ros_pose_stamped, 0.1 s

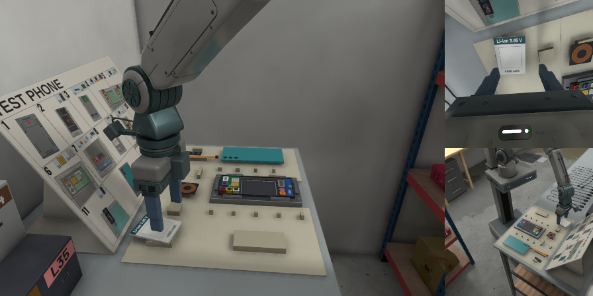R 666 30 51, 0 0 -100, 16 -99 0, 72. Camera 391 393 390, 37 -82 -44, -91 -41 -1
pose: {position: {x: 0.6664, y: 0.0295, z: 0.0509}, orientation: {x: 0.997, y: 0.079, z: -0.003, w: 0.002}}
gripper: {position: 0.0723}

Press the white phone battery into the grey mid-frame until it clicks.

pose: {position: {x: 0.6810, y: 0.0469, z: 0.0467}, orientation: {x: 0.998, y: 0.060, z: 0.001, w: 0.001}}
